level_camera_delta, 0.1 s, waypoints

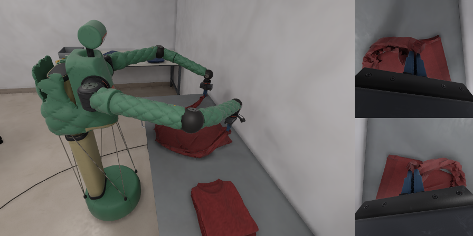R 418 810 1014, 0 100 0, -62 0 -79, 3. L 308 808 1516, 0 100 0, 89 0 -46, 4. Base. Camera 1814, 3 58 81, 100 -5 0

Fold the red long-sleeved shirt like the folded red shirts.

R500504546500518500499 L520504458500482500498 B500500500
